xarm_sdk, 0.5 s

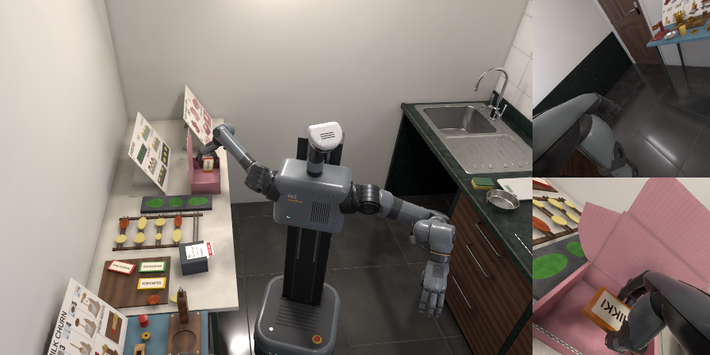R -325 -589 111, 0 1 -100, 32 -95 -1, 50, tips 17 12 123, 26 79 125, 6 78 124, -15 78 121. L 420 437 290, 0 0 -100, -100 0 0, 96, tips 17 13 122, 29 -106 123, 6 -107 125, -18 -107 121. Base. Camera 1425 107 1475, -77 -17 -61, -23 97 3
right.set_servo_cartesian([-324.9, -588.9, 111.4, -179.5, -0.1, 18.4])
right.set_gripper_position(443)
right.move_thumb(16.7, 11.9, 123.5)
right.move_index(26.4, 78.6, 124.8)
right.move_middle(5.6, 78.3, 124.3)
right.move_ring(-15.3, 77.7, 121.2)
left.set_servo_cartesian([419.9, 437.3, 289.9, 180.0, 0.0, -90.0])
left.set_gripper_position(850)
left.move_thumb(16.9, 12.7, 121.9)
left.move_index(29.1, -106.0, 123.5)
left.move_middle(5.6, -107.0, 124.6)
left.move_ring(-18.0, -107.0, 121.0)
base.move(0.0, 0.0, 0.0)

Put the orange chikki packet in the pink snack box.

right.set_servo_cartesian([-320.5, -599.2, 46.2, -179.6, 0.0, 18.4])
right.set_gripper_position(311)
right.move_thumb(17.8, 28.7, 121.5)
right.move_index(25.5, 69.0, 123.7)
right.move_middle(5.6, 73.0, 123.3)
right.move_ring(-15.4, 75.8, 120.9)
left.set_servo_cartesian([419.9, 437.5, 289.7, 180.0, 0.0, -90.0])
